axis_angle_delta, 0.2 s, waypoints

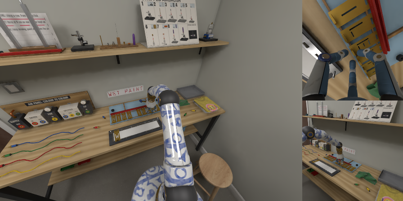R 672 -112 905, 20 0 -98, 51 -85 10, 26, tips 0 -21 147, 18 11 146, -18 10 146. Base. Camera 21 121 1577, 73 -27 -62, -35 -94 0

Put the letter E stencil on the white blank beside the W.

position: 0.2 -0.3 -0.7; rotation: -0.34 0.75 0.57 0.9; gripper: 2.6; index: 0.0 0.1 0.0; middle: 0.0 0.0 0.0
base: 0.0 0.0 0.0
